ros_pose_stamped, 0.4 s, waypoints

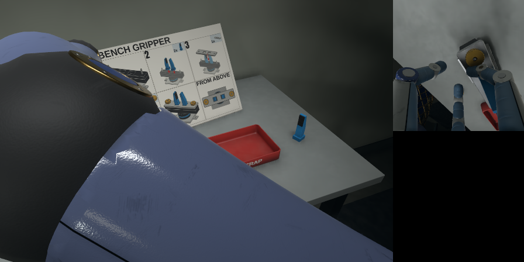R 634 50 99, 1 0 -100, 10 -99 0, 40, tips 0 -31 146, 17 14 144, -27 15 147. Camera 215 144 492, 62 -48 -62, -66 -75 -8
pose: {position: {x: 0.6336, y: 0.0496, z: 0.0988}, orientation: {x: 0.999, y: 0.051, z: 0.003, w: 0.002}}
gripper: {position: 0.0397}
thumb: {thumb_x: 0.0000, thumb_y: -0.0309, thumb_z: 0.1465}
index: {index_x: 0.0165, index_y: 0.0139, index_z: 0.1437}
middle: {middle_x: -0.0269, middle_y: 0.0154, middle_z: 0.1469}

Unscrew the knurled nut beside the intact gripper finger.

pose: {position: {x: 0.6636, y: 0.0490, z: 0.0964}, orientation: {x: 0.999, y: 0.051, z: 0.001, w: 0.002}}
gripper: {position: 0.0442}
thumb: {thumb_x: 0.0000, thumb_y: -0.0279, thumb_z: 0.1465}
index: {index_x: 0.0242, index_y: 0.0151, index_z: 0.1474}
middle: {middle_x: -0.0239, middle_y: 0.0134, middle_z: 0.1469}
